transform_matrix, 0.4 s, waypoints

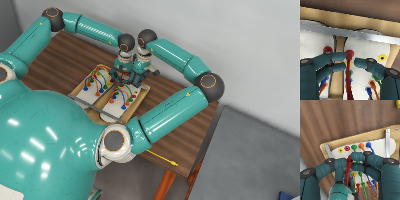R 455 -128 928, 0 2 -100, -98 20 0, 6, tips 0 -14 130, 12 9 130, -12 9 131. L 499 -28 834, 0 1 -100, 9 -100 -1, 14, tips 0 16 130, 12 -15 131, -12 -15 131. Base. Camera -280 -398 1752, 62 17 -76, 43 -89 15
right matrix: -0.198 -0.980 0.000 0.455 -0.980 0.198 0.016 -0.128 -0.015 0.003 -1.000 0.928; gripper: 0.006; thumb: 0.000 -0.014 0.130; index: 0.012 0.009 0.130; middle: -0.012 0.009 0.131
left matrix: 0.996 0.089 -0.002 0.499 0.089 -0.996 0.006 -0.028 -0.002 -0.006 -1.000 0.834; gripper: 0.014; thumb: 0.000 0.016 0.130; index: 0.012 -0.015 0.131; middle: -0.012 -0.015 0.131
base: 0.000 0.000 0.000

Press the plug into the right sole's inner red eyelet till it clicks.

right matrix: -0.195 -0.981 -0.001 0.454 -0.981 0.195 0.007 -0.128 -0.007 0.002 -1.000 0.928; gripper: 0.000; thumb: 0.000 -0.007 0.126; index: 0.012 0.004 0.128; middle: -0.012 0.003 0.127
left matrix: 0.996 0.089 -0.005 0.498 0.089 -0.994 0.058 -0.027 0.001 -0.058 -0.998 0.834; gripper: 0.004; thumb: 0.000 0.011 0.130; index: 0.012 -0.010 0.131; middle: -0.012 -0.010 0.131
base: 0.001 -0.001 0.000
